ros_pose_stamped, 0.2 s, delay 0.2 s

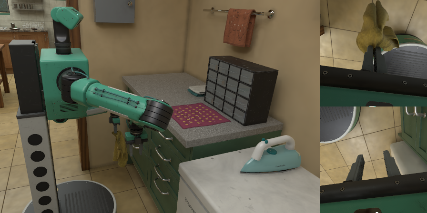R 354 -232 755, -1 0 -100, 100 -7 0, 40. L 371 314 606, 0 0 -100, 0 -100 0, 4. Base. Camera 4 -1299 1485, 38 85 -38, 92 -39 5
right_pose: {position: {x: 0.3535, y: -0.2319, z: 0.7545}, orientation: {x: -0.730, y: -0.684, z: 0.002, w: 0.001}}
right_gripper: {position: 0.0402}
left_pose: {position: {x: 0.3708, y: 0.3135, z: 0.6058}, orientation: {x: -1.000, y: 0.001, z: 0.000, w: 0.000}}
left_gripper: {position: 0.0037}
base: {forward: 0.0000, left: 0.0000, turn_left: 0.000}

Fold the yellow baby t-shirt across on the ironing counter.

right_pose: {position: {x: 0.3539, y: -0.2318, z: 0.7973}, orientation: {x: -0.730, y: -0.684, z: 0.002, w: 0.001}}
left_pose: {position: {x: 0.3708, y: 0.3137, z: 0.6488}, orientation: {x: -1.000, y: 0.000, z: 0.000, w: 0.000}}
left_gripper: {position: 0.0012}
base: {forward: -0.0002, left: -0.0001, turn_left: 0.000}
